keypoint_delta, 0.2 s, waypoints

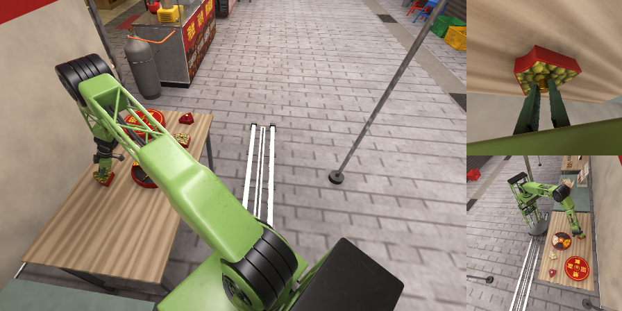R -707 941 693, -42 87 -27, 54 1 -84, 17. Base. Camera 1782, 0 75 66, 100 0 0

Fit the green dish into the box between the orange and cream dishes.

R501498500509499487491499515 B500500500
